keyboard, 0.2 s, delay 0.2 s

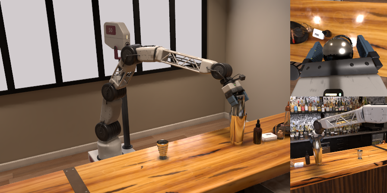R 476 473 1519, 40 79 -46, -76 0 -66, 94. Camera 719, -1 27 96, 100 5 0

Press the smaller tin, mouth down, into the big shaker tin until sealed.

> a6 r11 w7
